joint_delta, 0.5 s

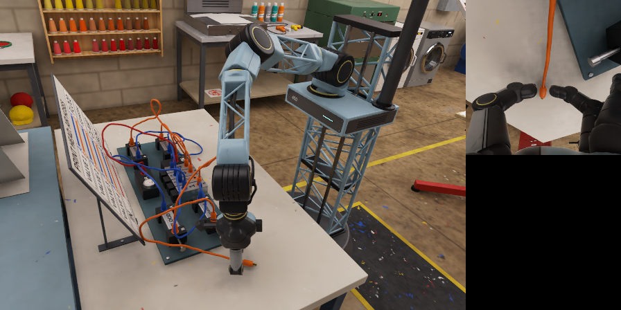R joints -7 72 50 68 134 -67 1, 742 448 26, -16 2 -99, -56 -82 8, 21, tips 0 -23 158, 30 124 157, 0 21 160, -30 124 157. Torso joints 560. Base. Camera 1107 930 746, -46 -71 -54, -87 49 8

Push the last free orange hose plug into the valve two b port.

R505499492530485542527493t500503500i500501499m500498500r500500500 B500500500
